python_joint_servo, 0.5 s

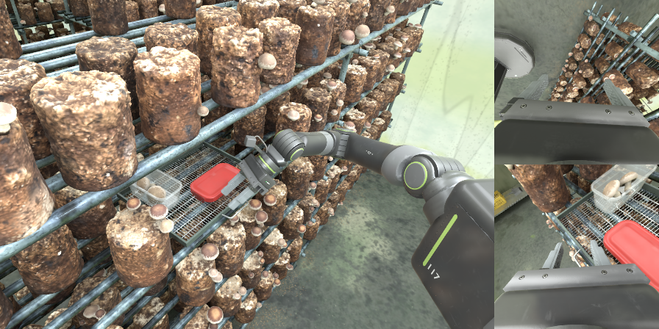R joints 12 67 124 61 -64 28, 535 -367 1243, 73 22 -64, 20 -97 -11, 53. L joints 41 23 75 -133 103 -102, 639 246 1095, 15 -41 -90, 89 -35 30, 110. Torso joints 901. Camera 618 259 1850, -15 -77 -61, -99 14 7
right.servo_j([0.205, 1.178, 2.156, 1.061, -1.117, 0.493])
right.gripper.move(0.053)
left.servo_j([0.715, 0.397, 1.304, -2.323, 1.796, -1.779])
left.gripper.move(0.110)
torso.move(0.901)

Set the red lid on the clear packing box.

right.servo_j([0.160, 1.123, 2.151, 1.013, -1.103, 0.462])
right.gripper.move(0.101)
